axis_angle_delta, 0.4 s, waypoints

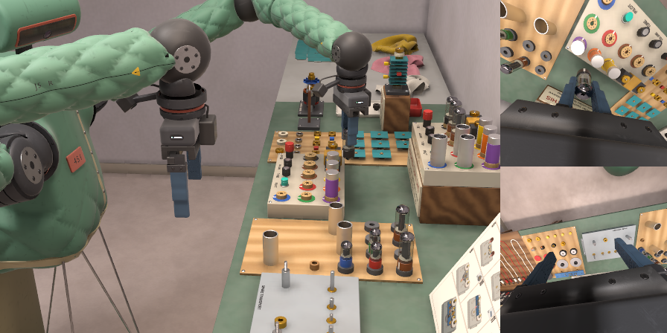R 508 -539 347, 0 0 -100, 0 100 0, 110. L 785 62 181, 0 0 -100, -29 96 0, 27. Base. Camera 676 -1408 793, -8 90 -42, 100 7 -3

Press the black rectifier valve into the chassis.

right position: 0.0 0.0 0.0
left position: -5.8 13.6 -0.3; rotation: 0.02 0.02 -1.00 18.9; gripper: 0.1
base: 0.0 0.0 0.0
